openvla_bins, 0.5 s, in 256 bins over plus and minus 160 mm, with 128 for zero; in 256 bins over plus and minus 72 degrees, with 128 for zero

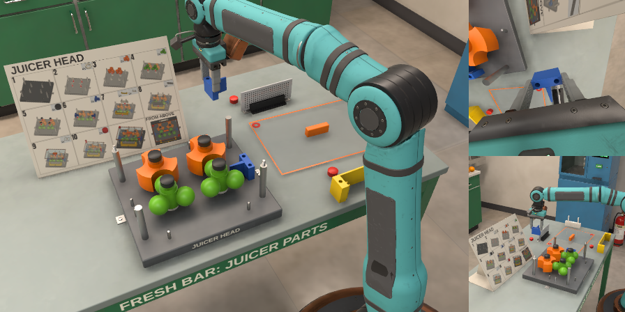R -65 -207 1281, 2 73 69, -48 -60 64, 55. Base. Camera 884, -1 -73 -68

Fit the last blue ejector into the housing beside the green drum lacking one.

83 183 55 128 130 129 93 128 128 128
